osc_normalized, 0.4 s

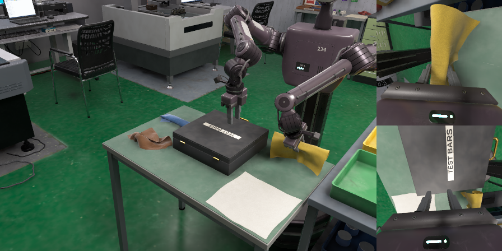R 575 -158 209, -9 2 -100, -99 14 9, 40. L 406 75 81, -63 9 -77, 76 -11 -64, 39. Base. Camera 1616 320 797, -73 -49 -48, -56 83 1

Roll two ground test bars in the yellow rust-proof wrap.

[0.000, 0.000, 0.000, 0.000, 0.000, 0.000, 0.28, -0.029, -0.002, 0.029, 0.019, 0.098, 0.000, 0.43, 0.000, 0.000, 0.000]
